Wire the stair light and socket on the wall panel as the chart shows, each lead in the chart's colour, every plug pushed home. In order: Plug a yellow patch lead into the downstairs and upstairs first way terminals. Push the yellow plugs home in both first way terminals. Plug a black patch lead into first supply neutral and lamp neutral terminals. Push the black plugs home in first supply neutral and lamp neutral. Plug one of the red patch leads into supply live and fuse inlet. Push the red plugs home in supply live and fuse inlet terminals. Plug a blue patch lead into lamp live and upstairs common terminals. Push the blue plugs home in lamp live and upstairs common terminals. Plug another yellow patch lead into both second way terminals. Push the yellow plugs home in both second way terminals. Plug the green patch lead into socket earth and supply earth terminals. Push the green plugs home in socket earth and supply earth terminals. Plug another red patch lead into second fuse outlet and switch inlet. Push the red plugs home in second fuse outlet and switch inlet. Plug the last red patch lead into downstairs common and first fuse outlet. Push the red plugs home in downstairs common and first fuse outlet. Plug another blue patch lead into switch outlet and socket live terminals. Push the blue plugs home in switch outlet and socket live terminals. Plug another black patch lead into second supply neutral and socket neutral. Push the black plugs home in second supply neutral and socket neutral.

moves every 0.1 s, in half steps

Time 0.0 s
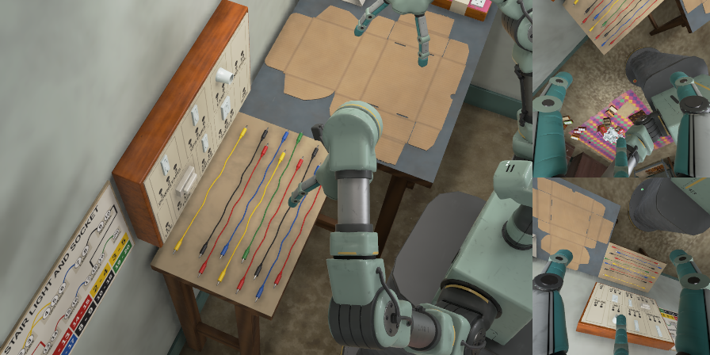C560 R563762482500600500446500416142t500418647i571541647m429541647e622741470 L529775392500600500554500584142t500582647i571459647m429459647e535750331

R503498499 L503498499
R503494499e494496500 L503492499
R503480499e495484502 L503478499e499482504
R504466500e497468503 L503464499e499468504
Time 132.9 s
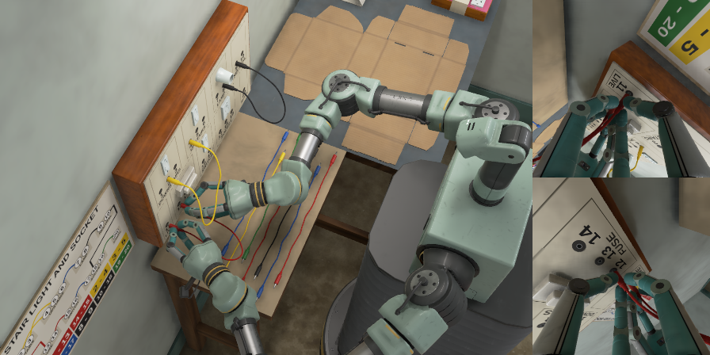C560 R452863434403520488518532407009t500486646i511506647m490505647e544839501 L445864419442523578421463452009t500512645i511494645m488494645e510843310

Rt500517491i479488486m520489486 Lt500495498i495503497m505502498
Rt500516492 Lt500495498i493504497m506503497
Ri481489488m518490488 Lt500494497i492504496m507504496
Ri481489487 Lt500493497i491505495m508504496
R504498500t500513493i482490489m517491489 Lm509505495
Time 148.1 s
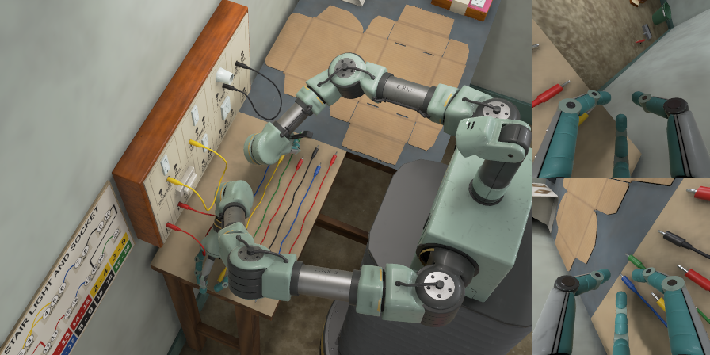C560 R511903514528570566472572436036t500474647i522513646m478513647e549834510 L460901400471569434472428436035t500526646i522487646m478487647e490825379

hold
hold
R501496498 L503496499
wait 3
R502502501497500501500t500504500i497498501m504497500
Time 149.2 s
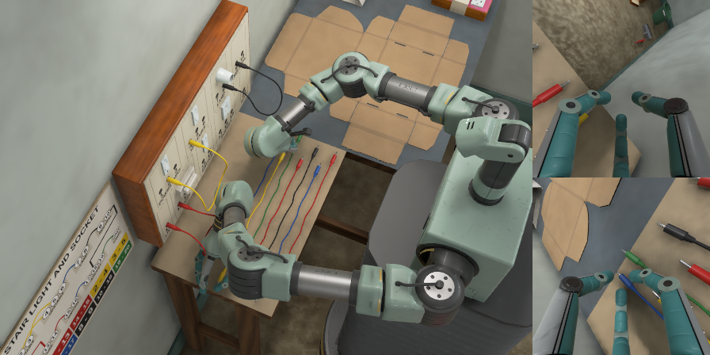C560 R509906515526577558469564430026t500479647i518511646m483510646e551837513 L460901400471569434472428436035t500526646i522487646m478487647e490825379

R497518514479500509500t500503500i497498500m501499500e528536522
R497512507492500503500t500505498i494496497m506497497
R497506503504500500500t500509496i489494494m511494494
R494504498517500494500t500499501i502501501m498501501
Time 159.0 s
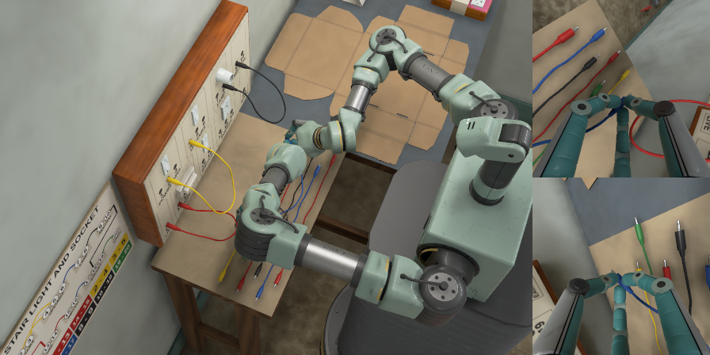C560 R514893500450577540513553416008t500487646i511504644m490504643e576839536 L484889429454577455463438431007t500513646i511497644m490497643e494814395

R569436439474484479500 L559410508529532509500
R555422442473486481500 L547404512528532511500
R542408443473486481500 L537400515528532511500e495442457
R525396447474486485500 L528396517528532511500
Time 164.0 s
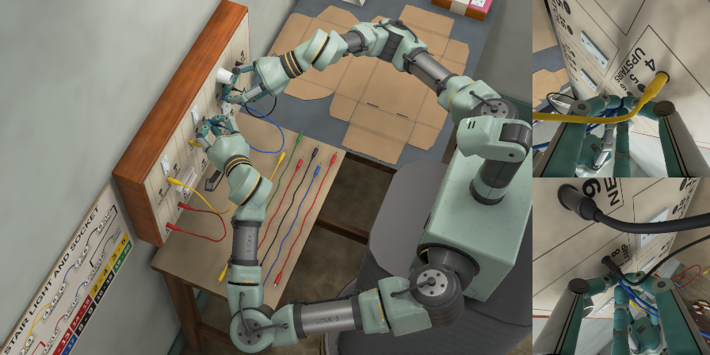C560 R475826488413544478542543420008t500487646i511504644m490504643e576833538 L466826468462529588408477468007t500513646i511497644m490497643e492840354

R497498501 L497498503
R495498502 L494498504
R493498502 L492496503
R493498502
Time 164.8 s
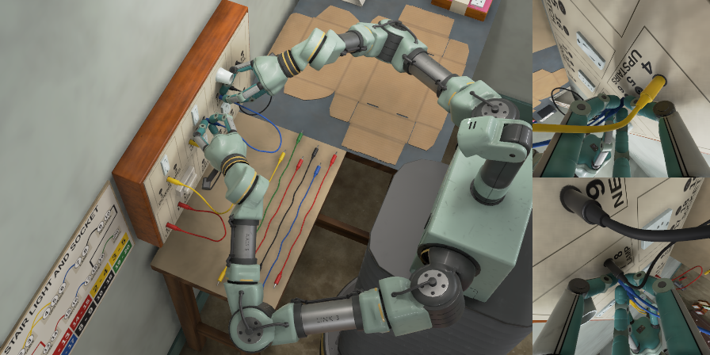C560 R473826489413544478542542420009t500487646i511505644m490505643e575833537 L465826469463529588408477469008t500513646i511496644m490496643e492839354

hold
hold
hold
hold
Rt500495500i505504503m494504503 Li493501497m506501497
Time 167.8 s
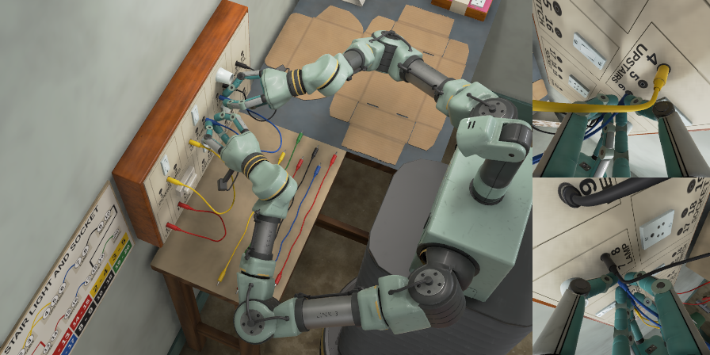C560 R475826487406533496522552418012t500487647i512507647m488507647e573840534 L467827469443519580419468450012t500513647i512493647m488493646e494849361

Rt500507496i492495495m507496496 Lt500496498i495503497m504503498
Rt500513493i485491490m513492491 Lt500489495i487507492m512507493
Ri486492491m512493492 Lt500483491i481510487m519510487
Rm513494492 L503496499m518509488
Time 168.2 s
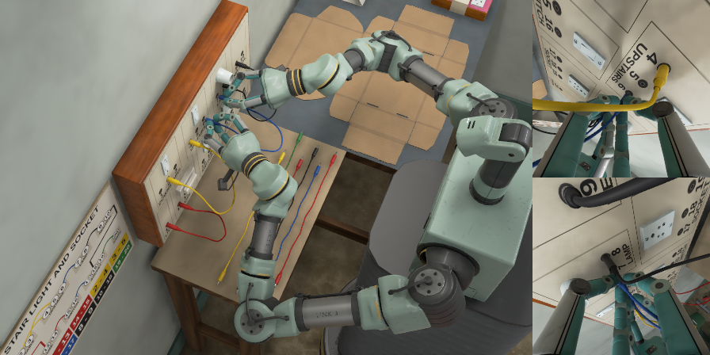C560 R475826487406533496522552418007t500489646i510505646m490505646e573840534 L467827469443519580420468450007t500511646i510495646m489495646e494849362

Rt500512494i484492490m515493491
Rt500514493i482490488m517491489 L504496500500500500500t500485492i480511487m519510487
Rt500515492i480489486m519490487 Lt500483490i478512484m522511484
Rt500515491i479489485 Lt500482489i477513483m523512483
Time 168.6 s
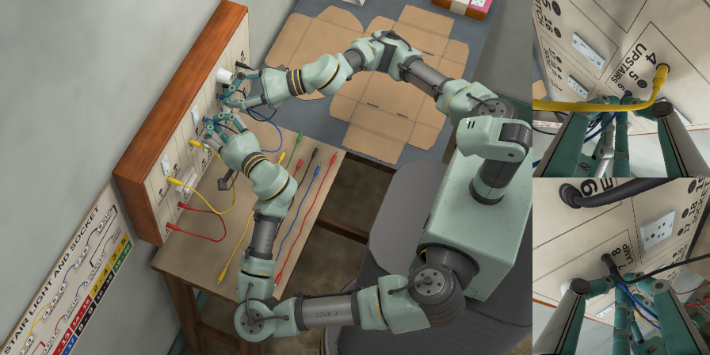C560 R475826487406533496522552418007t500490646i510506646m490505646e573840534 L467827469442520579420468449006t500511645i510495646m490495646e494849362

hold
Rt500515492i480489486
Rt500515492i479488485m520489486 Li476513482m523512483
hold
Lt500482489m524512482
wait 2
R501498498 L503498499
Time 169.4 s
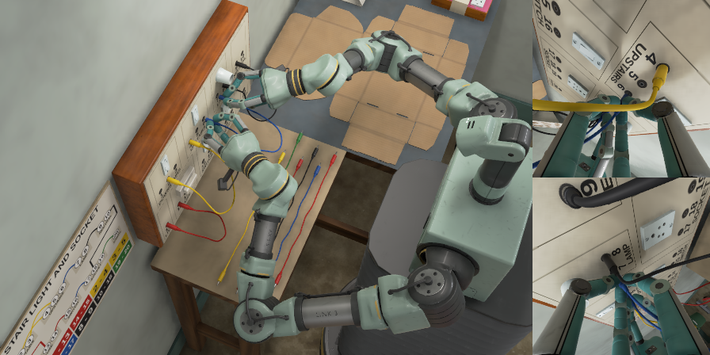C560 R475826487406533496522552418006t500490645i510505646m490505646e573840534 L467826469442520579420468449006t500510645i510495645m490495645e494849362

R498498499 L499498502t500481489i475513481
R493496502 L495496502
R487498506 L490496505
R482498508 L483498506
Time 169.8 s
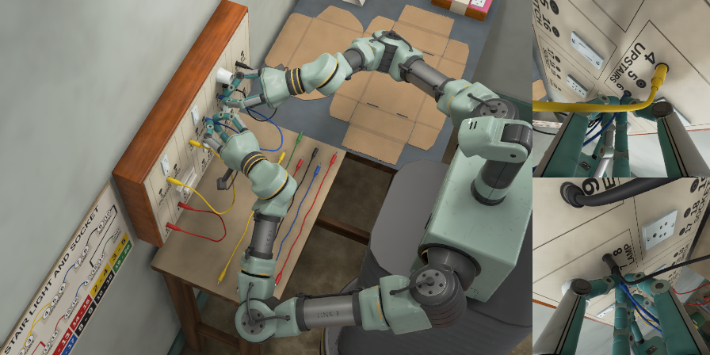C560 R474826487406533496522552418006t500491645i510506646m490506646e573840534 L467826470443519579420468450005t500509645i509494645m490494645e494848362

R481500510 L480500507
R479500511 L477500508t500484490m525513481
Rt500513493 L477500508
hold
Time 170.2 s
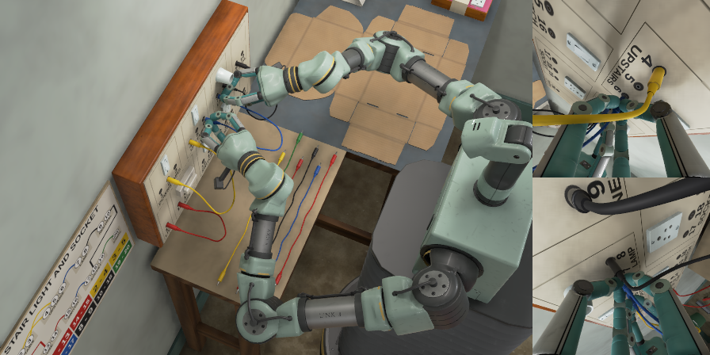C560 R472825489406533496522552418000t500497642i510502645m491501644e572839534 L464826470442519579420468449000t500503641i510498645m491496644e494848362

Rt500510494 Lt500488494i472514478m527514479
Ri480493487m519493488 Lt500489494i473511481m524511482
Lt500489493i473511480
hold
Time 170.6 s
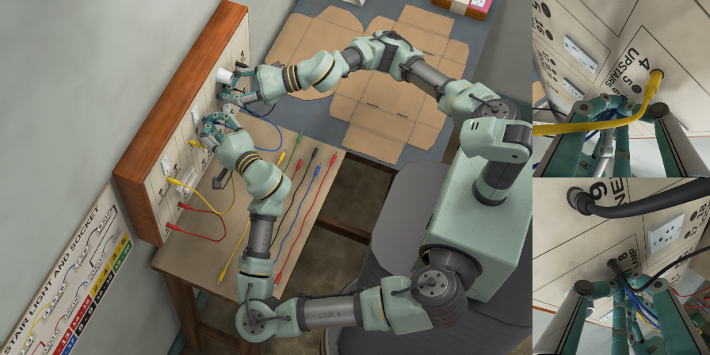C560 R472825489406533496522552418000t500498641i510501644m491502644e572839534 L464826470443519580420468450000t500501640i510498645m491497644e494848362

Rt500506497i482493489m517494490 Lt500492495i476510483m522510484
R494504498t500498501i490498495m509499496 L499500508t500501500i486504492m512504493
R496504494t500489504i501504500m498505501 L502502507t500512505i499497500m499497501
R498504493t500485505i506507502m494507502 L504500506t500516506i506493502m494493503
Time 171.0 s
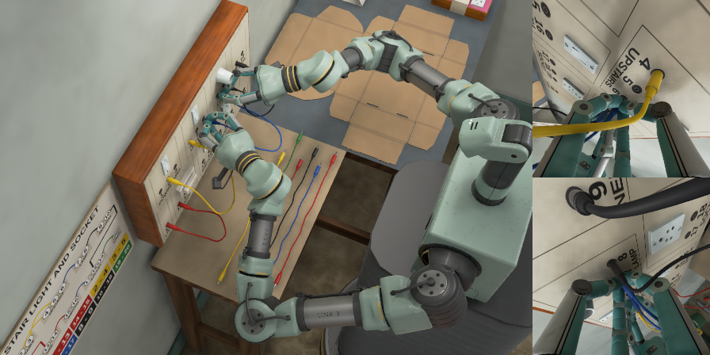C560 R472826489406533496522552418004t500492643i511501644m489502644e572839534 L464826470442519579420468450003t500507642i511499645m490498644e494848362

Ri506507502 L505500504t500514506i506492503
R504500495t500493502i505508502m495507502 Li506492502m495493502
R508496497t500493502i502504501m498503501 L508498497t500505502i502496501
R515496495t500493502i500501500m499501500 L514496492i500499500m499500500
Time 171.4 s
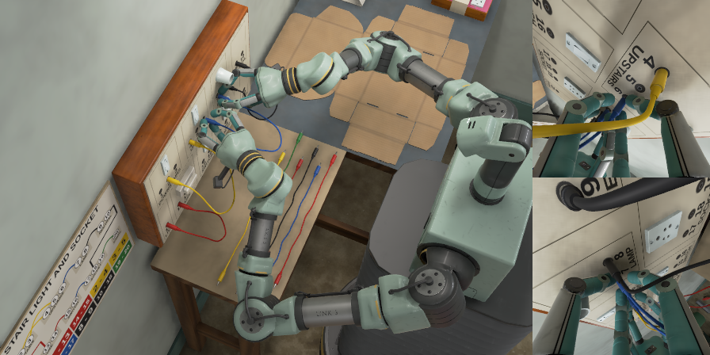C560 R472826488406533496522552418021t500483646i516510647m484510647e572840533 L465826471443519580420468450020t500517646i517490647m484490647e494848362

R521496491t500494502 L521498489t500504502
R526496489t500498501 L527498487t500501501
R524496488t500502500 L523498490t500499500
R518496492 L518496492
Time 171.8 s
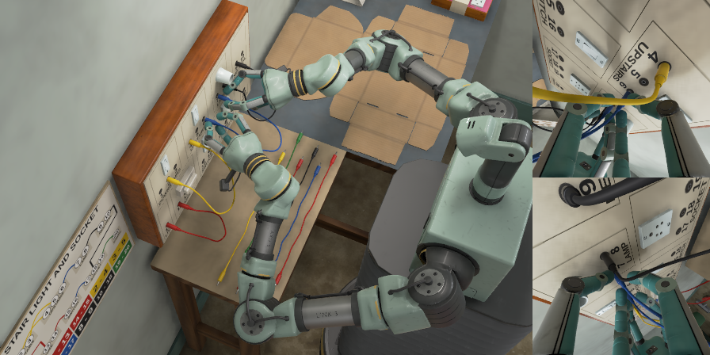C560 R476826486406533496522552418022t500480647i516509646m484509646e573840534 L468827469442519579420468450021t500519647i516490647m484491647e494849361

Lt500499499
Rt500501500
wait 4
L503496499
R501498498 L500496500
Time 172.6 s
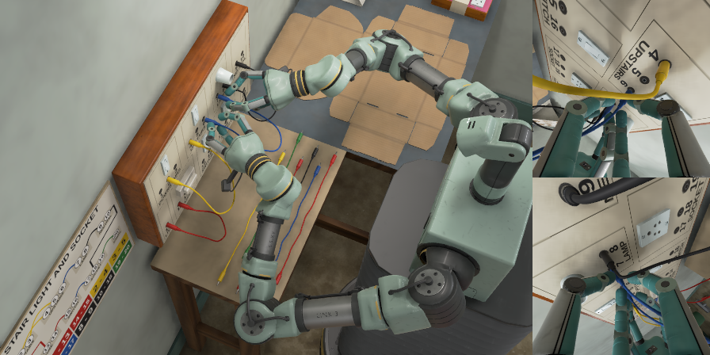C560 R477826486406533496522552418021t500482647i516509646m484509646e573839534 L469827469442520579420468450020t500518646i516490647m484491647e494849361

R496498500 L497496501
R492498503 L492498503
R490496505 L490498503
R490496503 L492498503
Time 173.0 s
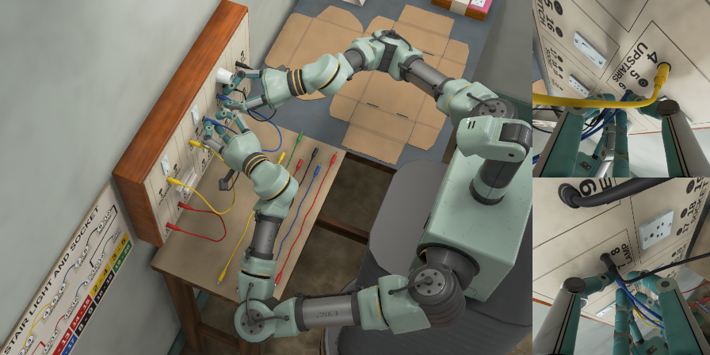C560 R475826487406533496522552418021t500482647i516509646m484509646e573839534 L467827469443520579420468450020t500518646i516490647m484491647e494849361

R493496502
hold
L503496499
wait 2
Rt500505500i496498500m503498500 Lt500495500i495503500m504502500
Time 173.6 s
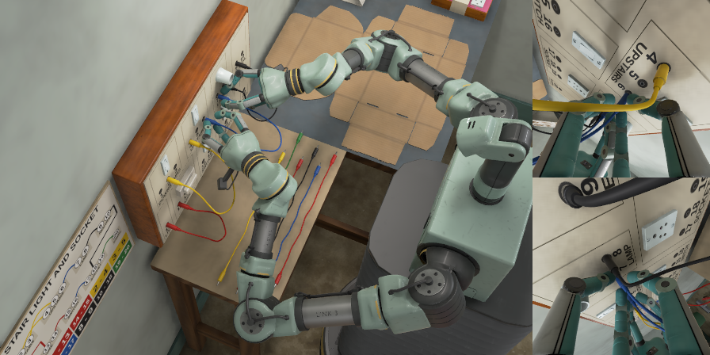C560 R474826487406533496522552418021t500482647i516509646m484509646e573839534 L467826470443520579420468450020t500518646i516490647m484491647e494848362

hold
Rt500506500i496498500m504498500 Lt500495500i495503500m504502500
Rt500501500i496497500m504498500 Lt500501500i496503500m504503500
Ri496497500m504498500 Lt500495498i493504496m506503497
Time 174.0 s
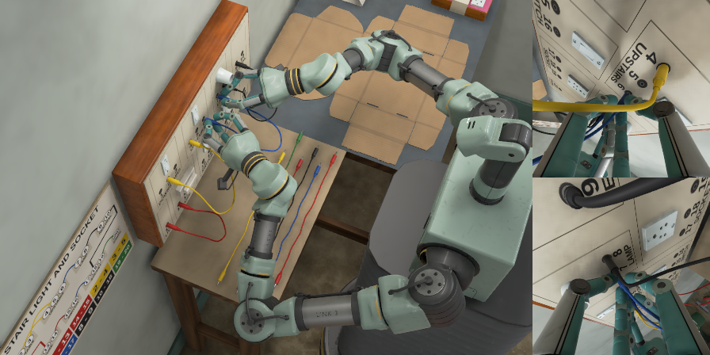C560 R474826487406533496522552418012t500486647i512507647m488507646e573839534 L467826470442519579420468450011t500514647i512493648m489493647e494848362

Rt500502499i499499499m502499500 Lt500487493i484510489m514508490
Rt500512495i489494493m510494494 Lt500480489i477513483m521512484
Rt500519490i480489486m519489487 Lt500485492i483510488m516508489
Rt500516492i483490489m516491489 Lt500484491i480511486m518509488
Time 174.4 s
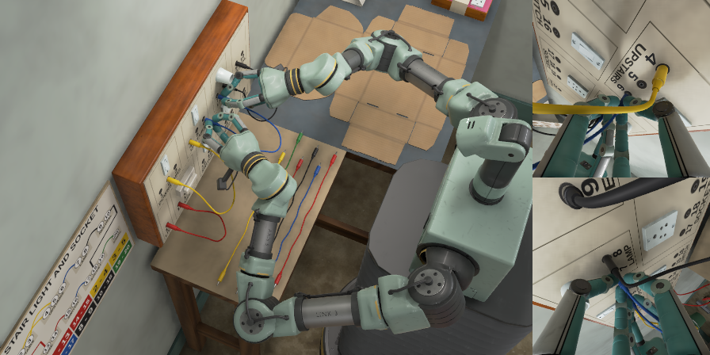C560 R474826488406533496522552418008t500489646i510506646m490506646e573839534 L467826470442519579420468449007t500512646i510494646m491495645e494848362

Rt500514492 Lt500482489i477513483m521511485
Rt500515492i482490488m517490489 Lt500479487i474515480m523513482
Rt500516491i480489486m518490487
Rm519489487 Li474515479m524513482
Lm524513481
Li473515478m525513481
Lt500479487
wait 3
R501498496 L504498500
R499498497 L502498501
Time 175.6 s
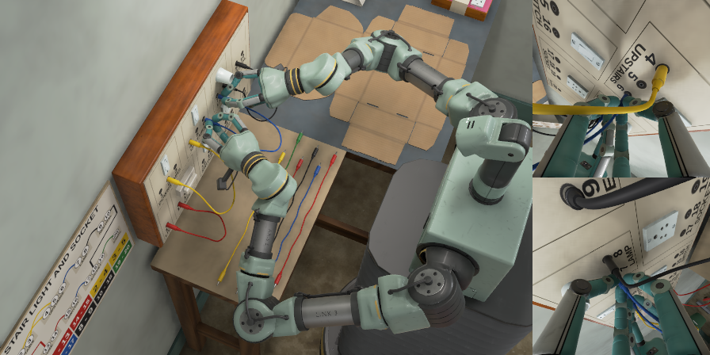C560 R474826488406533496522552418007t500489646i510506646m490505645e573839534 L466826470442519579420468449006t500511645i510494646m491495645e494848362

R496498500 L497498503
R490498503 L492498503
R486498508 L485498505
R484500509t500516491i479488485m520489486 L483498506i473517477m525514480
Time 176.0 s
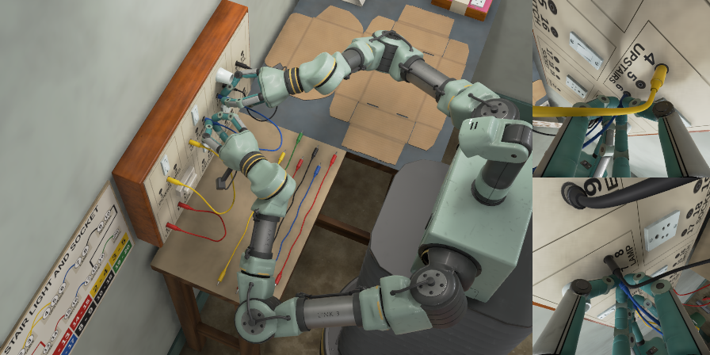C560 R473826488406533496522552418006t500490645i510507646m490506645e573839534 L466826470443519580420468450006t500510644i509493646m491495645e494848362

R484500509 L480500507
Ri478486485m521487485 L480500507i472519476m526515480
Rt500516490m520487485 Lt500480488i471519475m526516479
R490500505
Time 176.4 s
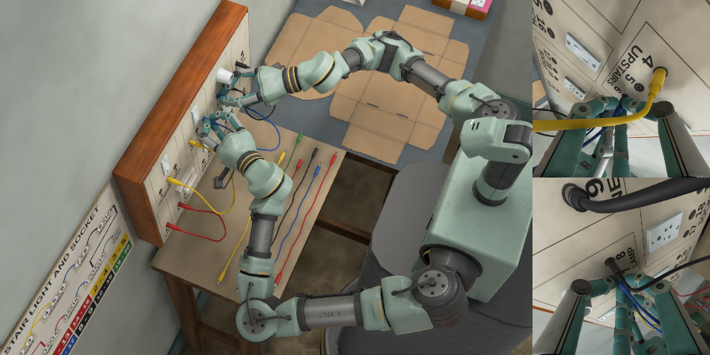C560 R472826488406533496522552418006t500491645i510507646m490506645e572839534 L465826470443519580419469450005t500510644i509493646m491494645e494848362

hold
Rt500517490i478486483m521487484 Li471520474
Ri477485483m522486484
Rt500516491i478486484m521487485 Lt500489494i482512488m516509490
R495500502t500507496i488491492m512492493 L494500504t500499499i498501499m502501499
R496500499t500496500i500499499m500499499 L497500503t500501500i501499500m499500500
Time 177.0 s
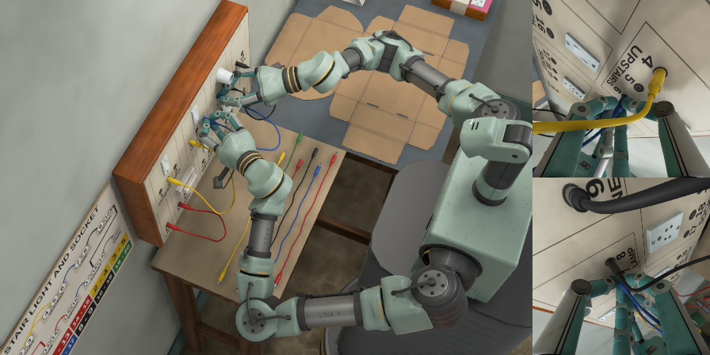C560 R472826488406533496522552418007t500491645i510507646m490507645e572839534 L464826470443519580420468450008t500510644i511491646m490493645e494848362

R499500497t500491502i505502501m494502501 L500500500t500503500i502499500m498499500
R501500496t500491502i506502501m494503501 L504500500
Rt500492502i505503501m494503501 L507498498
R508496497t500492503i502501501m498501501 L510496495t500501500
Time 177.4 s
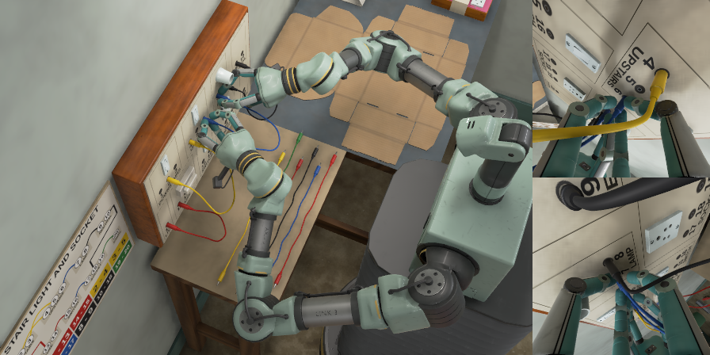C560 R472826488406533496522552418019t500484645i516509647m484509646e572839534 L464827471442520579420468450012t500513644i512491646m488493645e494848362

R515496495t500493502 L516496493
R520496493t500494502 L521498491
R523496490m501500500 L525498491
R521496489t500502500 L523496490
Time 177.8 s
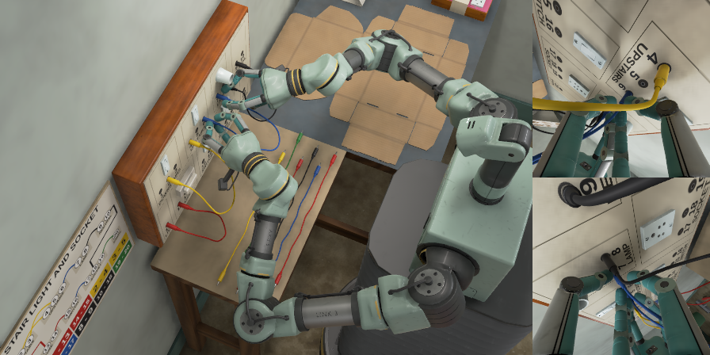C560 R475826487406533496522552418023t500478648i516509647m484509647e573839534 L468827469442520579420468450012t500514644i512491646m489493645e494849362

R516498491t500504499
L508496497
R505498498 Lt500501501i502500500m498499500
L503498499t500503502i503500500m497499501
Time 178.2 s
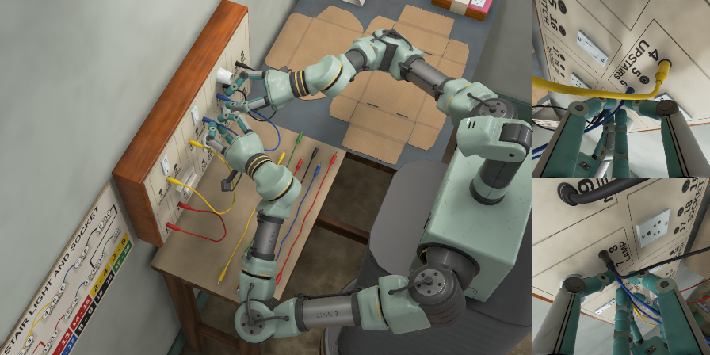C560 R477826486406533496522552418021t500482647i516509647m484509647e574839535 L469827469442520579420468450013t500514645i513491646m488492645e494849361

Lt500503502m497499501
Lt500503501
Lt500502501m498499501
Rt500493500i506503500m494504500 Lt500509501i507497501m492496501
Rt500492500i507504500m493504500 L503496497i508496500m492496500
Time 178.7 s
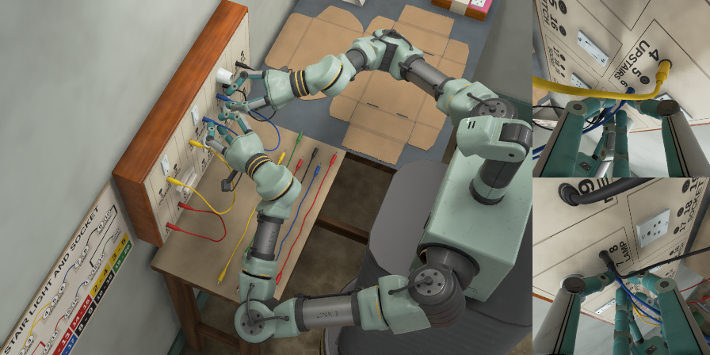C560 R477826486406533496522552418023t500480647i517510647m483510647e574839535 L469827469443520579420468450022t500519647i516490646m484491647e494849361

R503498497
Lm497498500
hold
hold
R504496500 L503498497
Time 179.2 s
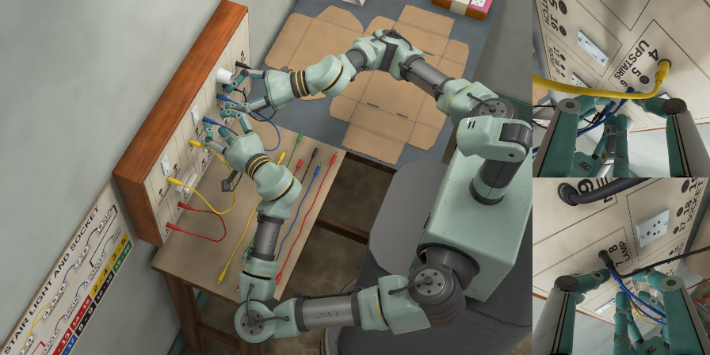C560 R477826486406533496522552418037t500474647i523513647m478513647e574839535 L469826469443520579420468450035t500525647i522487646m478487646e494849361

R507494503i500500499 L503496493
R515490506 L504494484
R523482507 L505488476
R533472504 L509480471
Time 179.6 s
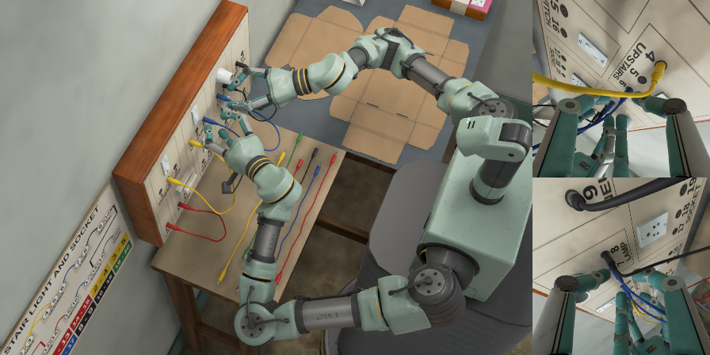C560 R479825487406533496522552418036t500474647i523513646m478513647e575838536 L469826467442520579420468450035t500525647i523487646m478487646e494848359

R539460500 L518466466
R546456492500502500500e505472510 L528458462496498499500
R550458487501506496500e497464507 L542454454493494495500
R559470482502512490500e486452499 L551458447489490489500
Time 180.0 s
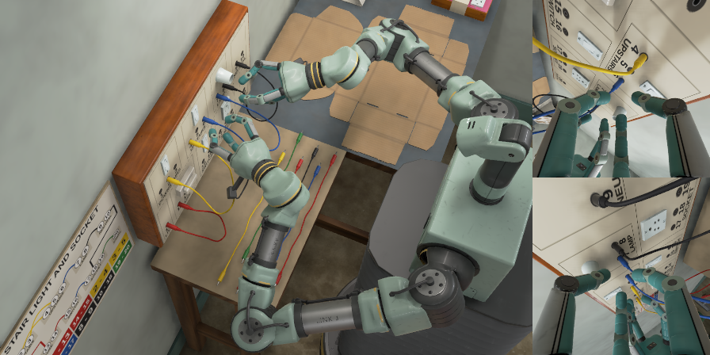C560 R486819487406534497521552417037t500474647i523513646m477513647e577833538 L474820460442521578420468449036t500525647i523487646m478487646e492843356

R567482477502518484500 L556468440482486485500
R572490475502522479500 L556476434476482478500
R572496475501524477500 L554484433472480474500
R567498477500524472500 L552486434470480473500
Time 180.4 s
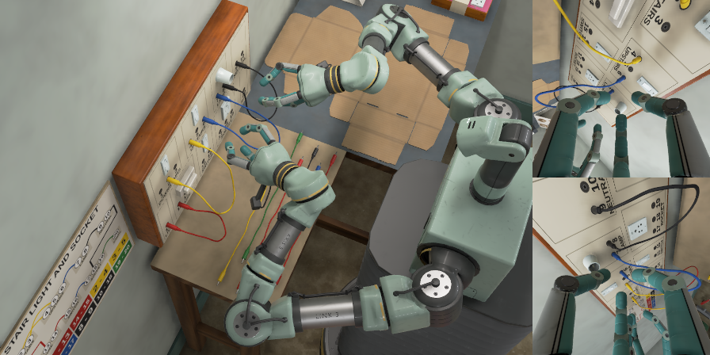C560 R499817483411544509517551415037t500474647i523513646m477513647e573819538 L483816448438538569422472445036t500525647i523487646m478487646e489826355

R562502479499522470500 L550490434470482473500
R559508482497520469500 L549494429470482473500
R556514483495520468500 L548500427469482470500
R553522484498520467500 L546506428468482472500
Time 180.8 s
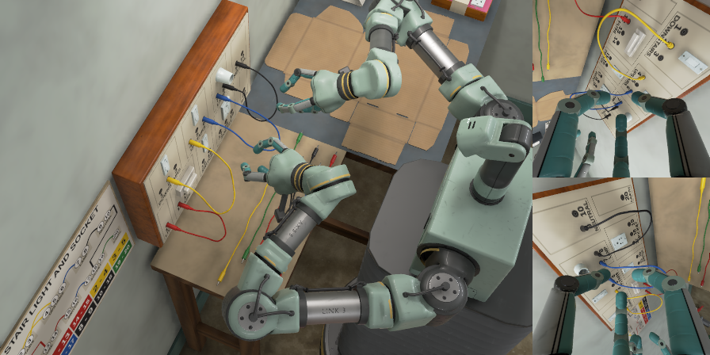C560 R509819480422559519514547413037t500474647i523513646m477513647e572799535 L492816435439559553424474441036t500525647i523487646m478487646e491802350

R548532487500522468500 L540514430468482472500
R545544490502522468500 L535524432468484472500e520440476
R541556495503524471500 L529536432468484472500e517462479
R536568495506524474500 L524550434465484473500e511476483
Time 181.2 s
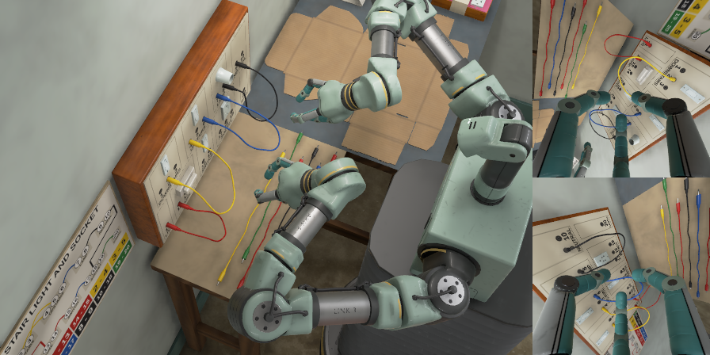C560 R518827479438573530511545411037t500474647i523513646m477513647e570786529 L499820422446578533426475438036t500525647i523487646m478487646e495788345

R531580497509526478500 L517562436464482477500e505488487
R526588499511528483500 L510574437465482480500
R520594504513530488500e443506448 L502586441464482482500
R516596504514532491500e437518443 L497594443465482484500
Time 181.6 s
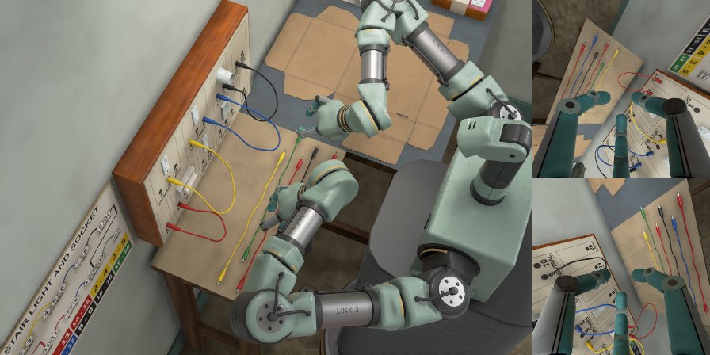C560 R523843479453577544501550413037t500474647i523513646m477513647e563783521 L501834410455589509429471435036t500525647i523487646m478487646e496787343

R513598505516532493500e434530440 L493602446464482488500
R510598506514532492500 L488608448466480493500
R507596509513530490500 L484610453468480498500
R503594510510530487500 L482610454471478504500
